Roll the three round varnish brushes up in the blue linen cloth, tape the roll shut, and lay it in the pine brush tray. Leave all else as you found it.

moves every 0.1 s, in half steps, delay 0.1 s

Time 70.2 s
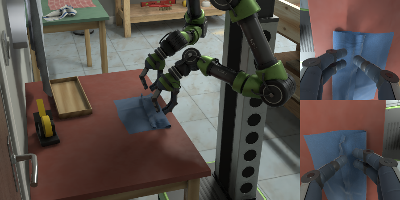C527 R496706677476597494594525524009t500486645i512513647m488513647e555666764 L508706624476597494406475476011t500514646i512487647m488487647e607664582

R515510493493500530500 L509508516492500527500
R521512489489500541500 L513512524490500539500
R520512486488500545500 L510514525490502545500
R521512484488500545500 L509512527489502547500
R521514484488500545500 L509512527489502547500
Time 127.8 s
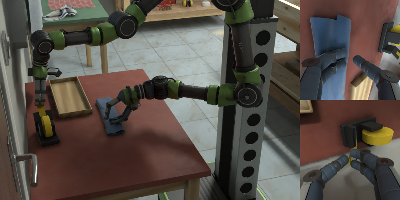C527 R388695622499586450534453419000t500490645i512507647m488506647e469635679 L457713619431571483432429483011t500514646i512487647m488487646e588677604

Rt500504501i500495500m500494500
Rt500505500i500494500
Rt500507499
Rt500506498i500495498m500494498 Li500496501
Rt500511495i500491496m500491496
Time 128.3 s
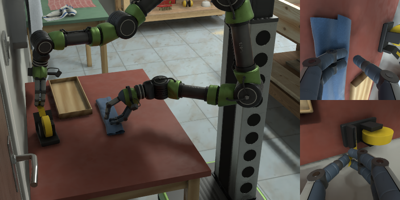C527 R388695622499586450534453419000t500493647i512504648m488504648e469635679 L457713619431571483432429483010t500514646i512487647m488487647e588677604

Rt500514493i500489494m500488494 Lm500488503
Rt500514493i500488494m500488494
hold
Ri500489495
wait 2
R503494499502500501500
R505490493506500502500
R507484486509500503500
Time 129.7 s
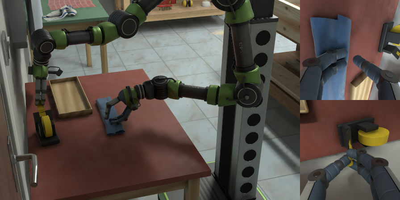C527 R390691617495590458535462415000t500494646i512503647m488503648e471632673 L457713619431571483432429483010t500514646i512487647m488487647e588677604

R515482469513500505500
R513476471513500505500
R510464478
R507454488508500503500
R504456495
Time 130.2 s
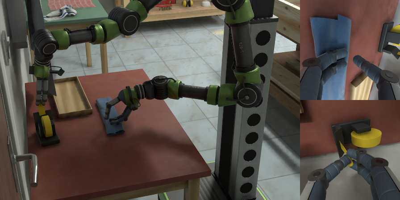C527 R392687612492594466537471412000t500494646i512503647m488503648e472627668 L457713619431571483432429483010t500514646i512487647m488487647e588677604

R503464499
R501478503
R501490503
hold
hold
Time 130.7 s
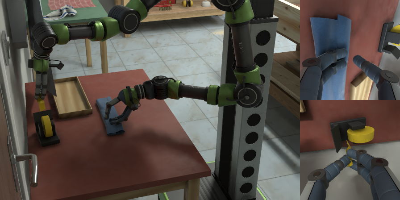C527 R392681611492594467537472411000t500494646i512503647m488503648e472626667 L457713619431571483432429483010t500514646i512487647m488487647e588677604

hold
hold
hold
hold
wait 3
R519496507
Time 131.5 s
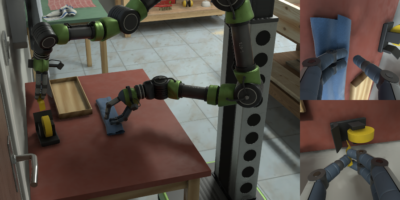C527 R392681611492594467537472411000t500494646i512503647m488503648e472626667 L457713619431571483432429483010t500514646i512487647m488487647e588677604

R540494513499498502500
R575490523499492502500
R603486533498484499500
R621482548495464496500
R625480561492440493500
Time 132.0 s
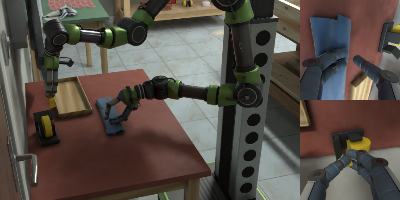C527 R407679616494594466544472415000t500494646i512503647m488503648e482645673 L457713619431571483432429483010t500514646i512487647m488487647e588677604

R621480570490420492500
R616480572491410490500
R614480572490406492500
R613480569491406497500
R616480568490406503500
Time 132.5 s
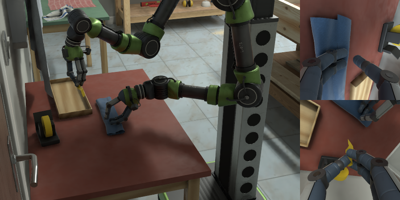C527 R431675629520591464582464456000t500494646i512502647m488503648e494662686 L457713619431571483432429483010t500514646i512487647m488487647e588677604

R616482568488406509500
R617488570490406511500
R614498567491410512500
R590540552501428496500
R558586534514452480500
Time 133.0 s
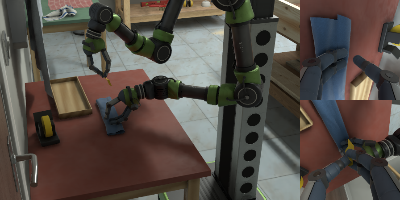C527 R455674643534591476594469515000t500494646i512502647m488503648e508672697 L457713619431571483432429483010t500514646i512487647m488487647e588677604

R528620517521474471500
R511630506518488475500
R504612501512494485500
R504582501
R502546501
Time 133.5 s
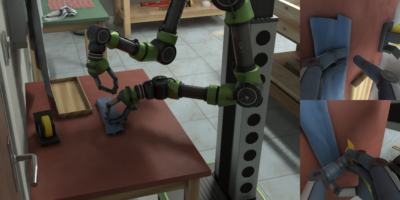C527 R459697645550586491585453522000t500494646i512501647m488503648e511674700 L457713619431571483431429483010t500514646i512487647m488487647e588677604

R502522501
Li500496502
hold
hold
hold
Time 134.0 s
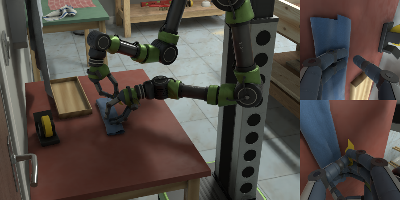C527 R459700645549586491586453522000t500494646i512501647m488503648e512674701 L457713619431571483432429483010t500514646i512487647m488487647e588677604

hold
R499508502499500502500
R497518501498500506500
R492532499498500516500
R487540495497498526500 Li500495501
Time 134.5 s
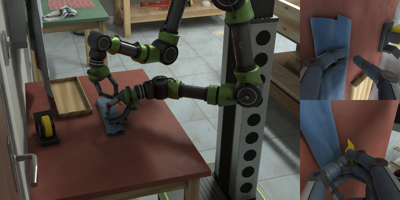C527 R458703645547588491587456522000t500494646i512501647m488503648e514675701 L457713619431571483432429483010t500514646i512487647m488487647e588677604

R481536493498498535500
R479528494499498542500
R477520494500498547500
R479516494502498548500
R479512492504498548500
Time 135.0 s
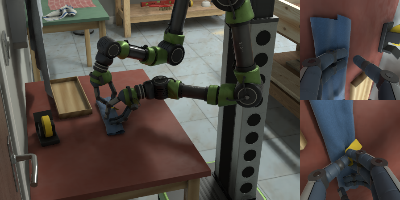C527 R453709644520598491596482524000t500494646i512502647m488503648e522677705 L457713619431571483432429483010t500514646i512487647m488487647e588677604

R481510493504498548500
R483508494504500548500
R484510496504500546500
R489512496503500539500
R491516497502500530500
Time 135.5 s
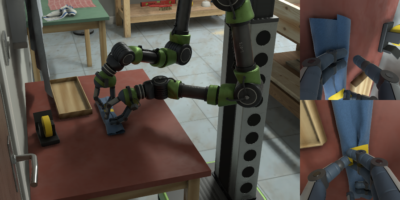C527 R448711643488599494596513524000t500494646i512502647m488503648e530679710 L457713619431571483432429483010t500514646i512487647m488487647e588677604

R494518498 Li500496501
R496514499501500509500
hold
Ri500491496
R499502502t500506496i500498497m500496496
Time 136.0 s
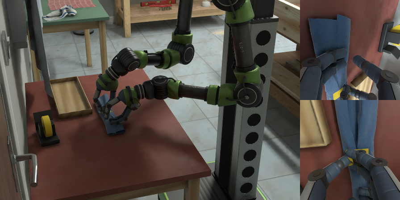C527 R447713642480598495595521524000t500494646i512502647m488503648e532679712 L457712619431571483432429482010t500514646i512487647m488487647e588677605

R497502501t500493499i500510500m500508499
R496500501t500485500i500515500m500515499
R494498500t500482501i500518501m500518500
R492498497t500484500i500518500
R492498497t500492500i500515500m500507500
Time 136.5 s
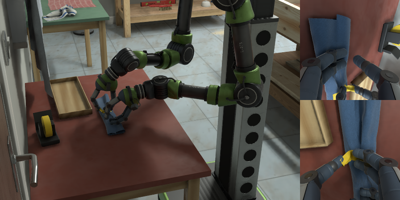C527 R446713642480598495595521524022t500479645i512517646m488519646e532679712 L457712619432571483431429482010t500514646i512487646m488487647e588677604

R492498497t500497500i500510500
R494496500i500504500
Rt500504499i500496500m500496499
R498496499t500506499i500494500m500495499
R500486500t500504499i500495500m500497499 Li500497502
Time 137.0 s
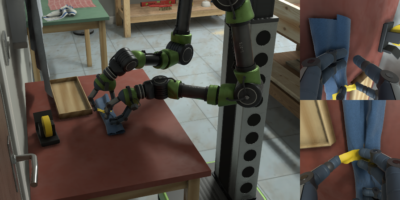C527 R445713642480598495595520524024t500478645i512521646m488519646e531679711 L457712619431571483431429483010t500514646i512487646m488487647e588677605

R500476500t500499500i500501500m500503500
R502466501t500495501i500504501m500506501
R502466501m500506501
R502474501
Li500496501
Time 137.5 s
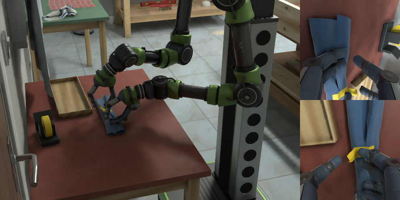C527 R445707642480598495595521524030t500476645i512523647m488523646e530679710 L457712619431571483431429483010t500514646i512487647m488487647e588677605

Ri500501500
hold
Lm500488504
Li500496501
Li500496500
hold
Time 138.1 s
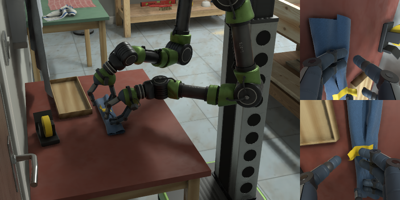C527 R445707642480598495595521524031t500475645i512524647m488524646e530679710 L457712619431571483431429483010t500514646i512487647m488487647e588677604

R498500499
Lm500487503
Li500497501
hold
hold
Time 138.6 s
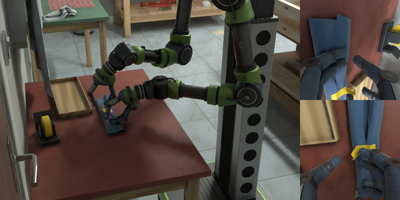C527 R445707642480598495595521524031t500475645i512524647m488524646e530679709 L457713619431571483432429483010t500514646i512487646m488487647e588677604

hold
R504498501501506498500t500508500i500495500m500492500 Li500497502
R506498502500512494500t500510500m500490500
R510498502502520488500t500505500i500495500m500495500 Lm500487503
R514500503502528484500t500504500i500495500m500495500
R518500502503534480500t500502500i500495500 Li500497501
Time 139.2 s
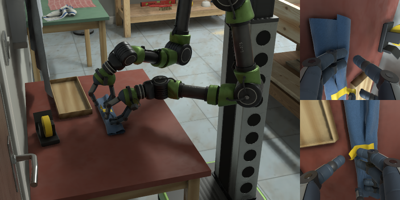C527 R446707642484599497597517517018t500483645i512519647m488516646e528678707 L457713619431571483432429483010t500514646i512487647m488487647e588677604

R518500502502536477500t500501500i500499500m500499500
R518498502502536477500t500504499i500497499m500497499
R518500502499534478500t500501500i500498500m500499500
R516498504500530483500t500503499i500497499m500498499
R511502504498522487500t500505498i500495499m500496499
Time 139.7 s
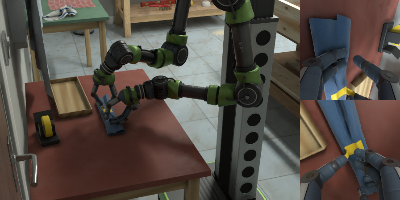C527 R450707642499600500600501493011t500486645i512515646m488513646e523677702 L457713619431571483432429483010t500514646i512487647m488487647e588677604

R508516503501514492500t500499500i500499500m500500501
R504534501t500498501m500501501
R502546501501502498500 Lm500486503
R502544501
R502530501
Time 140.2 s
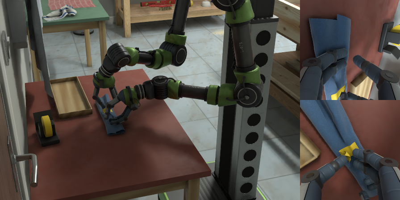C527 R451712643503600500599497485010t500486645i512513646m488513647e523677702 L457713619431571483432429483010t500514646i512487647m488487647e588677604

hold
hold
R502506501
R500496500t500498501
R500484500t500495501i500503501m500503500
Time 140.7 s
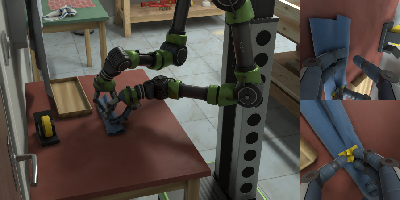C527 R451714643503600500599497485010t500487645i512513646m488513647e523677702 L457712619431571483432429483010t500514646i512487647m488487647e588677605

R492486499500494500500t500494501i500504501m500504500 Lm500487503
R486492497500488500500m500503500
R488510498500488500500t500498500i500501500
R494522500
R497520501
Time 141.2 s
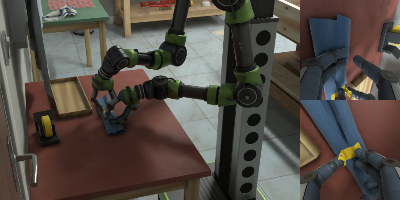C527 R449714642503600500599497490018t500482645i512517647m488517647e522677702 L457713619431571483432429482010t500514646i512487647m488487647e588677604

hold
R502510501t500501500
R502508501 L502504501
R502492501 L502488501
R502476505m500499501 L502472501t500504500i500492501m500483503
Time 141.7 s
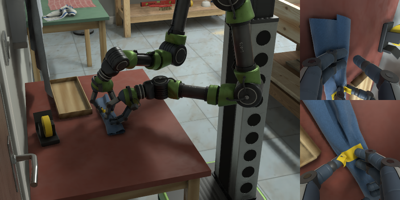C527 R449714642503600500600497491018t500482645i512516647m488517646e522677702 L457712619431571483432429483011t500514646i512487647m488487647e588677604

R511460521500496500500i500500499 L501470504502500494500t500512500i500484500m500474501
R525452543500494500500m500499500 L498476510502500488500t500520500i500481499m500468497
R545458574500488500500 L497484520506498477500t500525500i500477499m500464494
R556468597500484500500 L496490528509498465500t500521500i500482499m500467493
R563476613501482498500i500500501 L495494537511498457500m500474494
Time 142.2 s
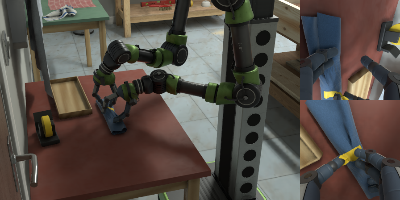C527 R453707650503600500600497495016t500483645i512516646m488516647e528679709 L456708621438576484426435480060t500536646i512464647m488454646e585678606

R566480618501482498500 L494498540511500453500m500483496
R567480618501482498500 L493496542512500451500m500491498
R567480618501482498500 L493494542513500452500m500500501
R565480613501482498500 L496490541513500452500m500511504
R560482605501482498500 L494492540513500452500m500518505
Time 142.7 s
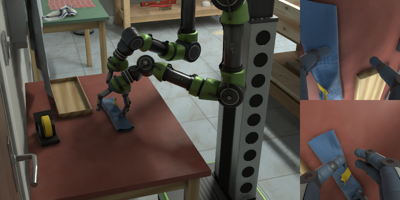C527 R467703674504600500600496508017t500483645i512516647m488516647e547679725 L455708629466594491410465475082t500545646i512456646m488436642e568680611

R548486584501486498500 L493492538513500454500m500518504
R536490560 L494494534511498457500
R520494533 L495494526510498465500
R510496514500498500500 L498494518507500475500m500503500
L500496511505500485500
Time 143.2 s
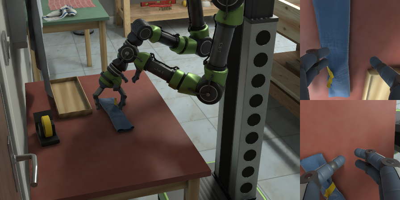C527 R474701688505600501599495515016t500483645i512516647m488516647e558677731 L455707636496600498404495473073t500545646i512456646m488455647e551678617

hold
hold
hold
hold
R503500499
hold
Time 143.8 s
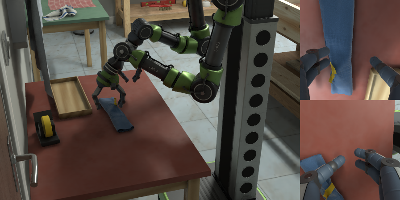C527 R475701688505600500599495516016t500483645i512516647m488516647e558677731 L455706637500600500404500473072t500545646i512456646m488456646e550678617

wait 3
L509498505498500506500
L516494514495498513500
L521492531492496523500
L518490545492492529500
L502492546492492529500
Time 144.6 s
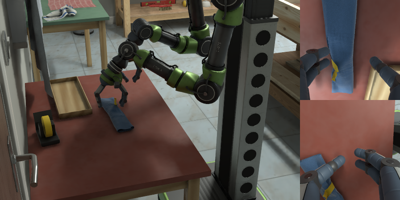C527 R475701688505600500599495516016t500483645i512516647m488516647e558677731 L457705641490599497405490471072t500545646i512456646m488456646e555679617

L484498537494492521500
L470504519495494513500
L463510503
L463516495
L467520492
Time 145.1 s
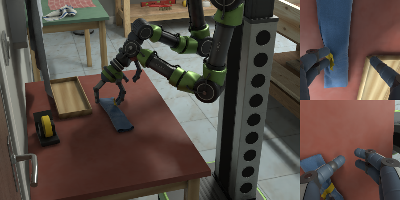C527 R475701688505600500599495516016t500483645i512516647m488516647e558677731 L451707645481598493408479468072t500545646i512456646m488456646e553679618

L471524492
L475526493
L481526493
L485522495
L489516496
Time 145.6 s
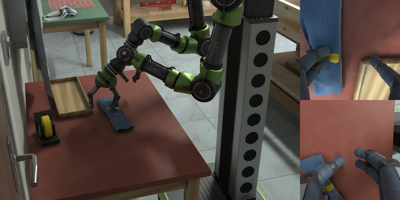C527 R475701688505600500599495516016t500483645i512516647m488516647e558677731 L446712644481598493408479468072t500545646i512456646m488456646e550678619

L492512497
hold
L498506499m500499501
hold
hold
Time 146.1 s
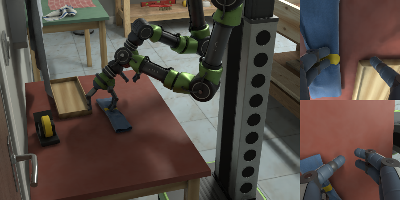C527 R475701688505600500599495516016t500483645i512516647m488516647e558677731 L444713643481598493408480468072t500545646i512456646m488457646e549678619

L503500499
L503494499
L503484499i500499501
L503474499
L504468501
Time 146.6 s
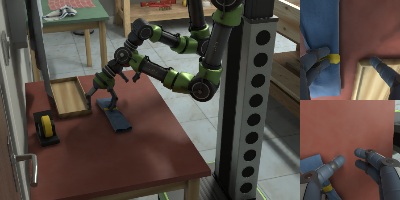C527 R475701688505600500599495516016t500483645i512516647m488516647e558677731 L444711643481598493408480468073t500545646i512455647m488456647e549678619

L504466501i500501500
L502474501
L500480500
hold
hold
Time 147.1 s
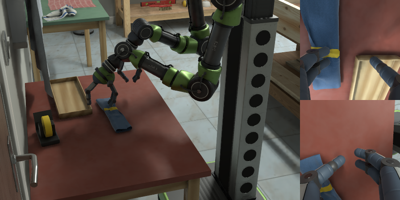C527 R475701688505600500599495516016t500483645i512516647m488516647e558677731 L444706643481598493408479468072t500545646i512456647m488456647e548678620

hold
L503498499
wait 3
L517502495502500494500t500503500i500497500m500497500
L534506489505498487500
L560512481509498476500
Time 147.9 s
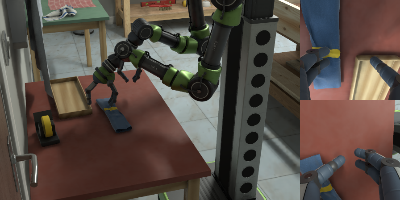C527 R475701688505600500599495516016t500483645i512516647m488516647e558677731 L446706643483598494407482468076t500547646i512454647m488454647e549678619

L577518475511496470500
L570534477510496472500
L549548482507498481500
L527554491504498489500
L512550496
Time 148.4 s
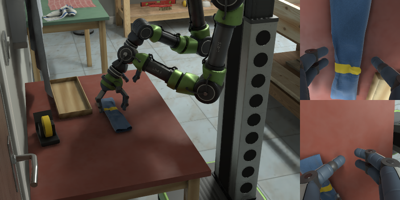C527 R475701688505600500599495516016t500483645i512516647m488516647e558677731 L458714639499600499406499465078t500548646i512453647m488453647e554679617

L504538499
L503526499
hold
hold
hold
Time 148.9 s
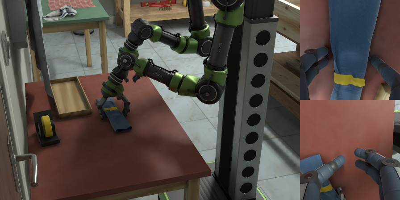C527 R475701688505600500599495516016t500483645i512516647m488516647e558677731 L459718639500600500406500465078t500548646i512453647m488453647e554679616

Lt500497500i500504500m500504500
Lt500496500i500505500m500505500
hold
Lt500496500i500505500m500505500
Lt500496500i500505500m500505500
L502506501t500495500i500505500m500505500
Li500505500m500505500
Lt500495500i500505500m500505500
Lt500495500i500505500m500505500
Li500505500m500505500
Lt500495500i500500501m500500501
Lt500495500i500499500m500499500
Lt500495500
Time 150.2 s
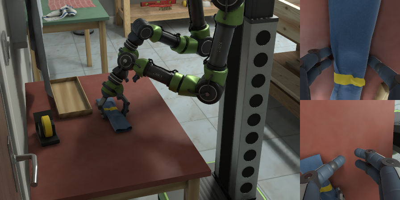C527 R475701688505600500599495516016t500483645i512516647m488516647e558677731 L458718639500600500406500465064t500540646i512458646m488458646e554679616

Lt500495500
L504506499t500495500
Lt500495500
Lt500495500
Lt500495500
Lt500495500
Lt500495500
Lt500495500
Lt500495500
Lt500495500
Lt500495500
Lt500495500
Lt500495500
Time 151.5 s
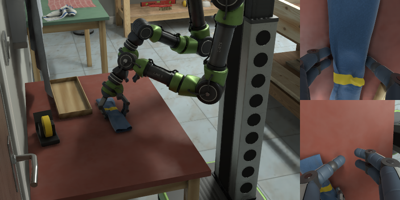C527 R475701688505600500599495516016t500483645i512516647m488516647e558677731 L458718639499600500407499465057t500532646i512458646m488458646e555679616

Lt500495500
Lt500494500
hold
Lt500494499
Lt500494499
Lt500494500
hold
Lt500495500
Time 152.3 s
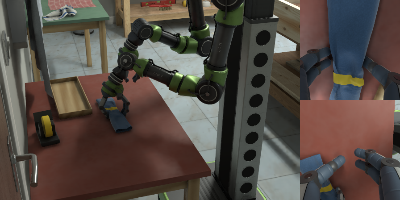C527 R475701688505600500599495516016t500483645i512516647m488516647e558677731 L458718639500600500407500465052t500526645i512458646m488458646e555679616

Lt500495500
Lt500494500
hold
Lt500494499
Lt500494499
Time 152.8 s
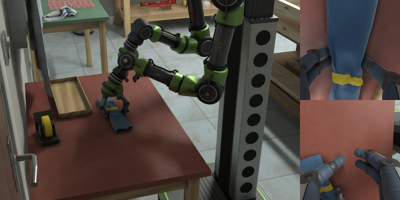C527 R475701688505600500599495516016t500483645i512516647m488516647e558677731 L458718639499600500407499464049t500524646i512458646m488458646e555679616

Lt500494499
Lt500495500
Lt500495500
hold
Lt500494500
